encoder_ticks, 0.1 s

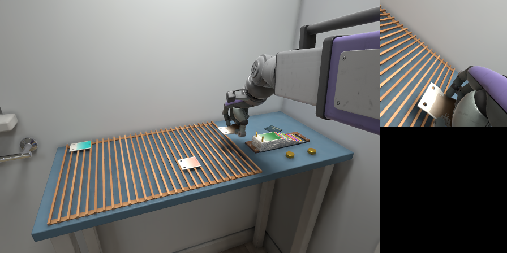R joints 13 78 116 12 -42 -19, 732 -110 68, 0 1 -100, 100 0 0, 18, tips 16 21 105, 17 74 105, 7 35 83, -8 31 74, -18 32 67. Torso joints 692. Base. Camera 192 208 396, 84 -29 -45, -33 -94 -1
2191,2936,116,2181,1567,1836,18,16,21,105,17,74,105,7,35,83,-8,31,74,-18,32,67,692,0,0,2048

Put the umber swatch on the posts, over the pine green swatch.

2259,2938,123,2231,1549,1745,17,16,22,105,17,73,105,7,35,83,-8,31,73,-17,32,67,692,0,0,2048
